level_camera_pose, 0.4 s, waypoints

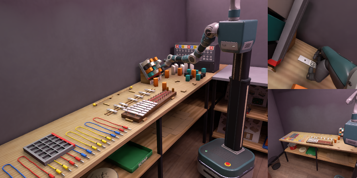R 245 662 2215, -14 97 -19, -78 1 63, 18, tips 17 24 106, 17 70 108, 6 43 74, -10 40 66, -22 39 60. Base. Camera 670, -2 34 94, 100 6 0
R561665804486597481422501563018t500500500i500500500m500500500r500500500l500500500 B500500500

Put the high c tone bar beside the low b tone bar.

R561667804486597482422500563018
